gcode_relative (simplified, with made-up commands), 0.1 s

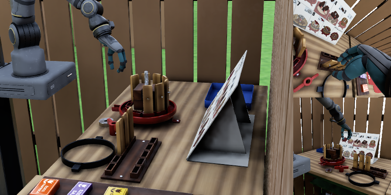R 485 -139 260, -5 1 -100, 87 -49 -5, 28, tips 13 19 105, 20 60 105, 6 60 106. Base. Camera 984 -1471 670, -27 90 -35, 96 27 -4

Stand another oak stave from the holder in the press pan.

G91 G1 X6.1 Y-19.5 Z-10.3 A0.0 B0.1 C2.6 S28.2
